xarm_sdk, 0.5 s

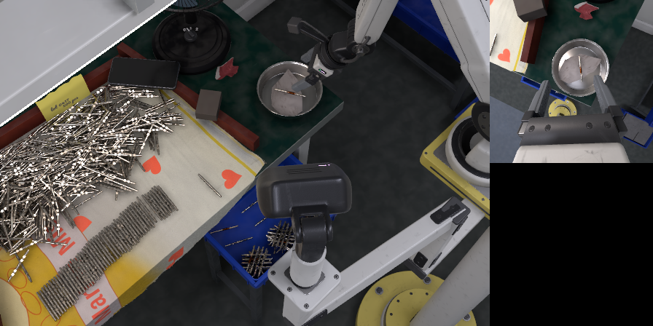R 512 35 139, 49 28 -83, 50 -87 0, 68. Camera -15 665 1302, 35 -30 -89, -69 -73 -2
arm.set_servo_cartesian([512.0, 35.5, 139.3, -179.9, -34.2, 30.0])
arm.set_gripper_position(850)

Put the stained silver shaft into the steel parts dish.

finish()
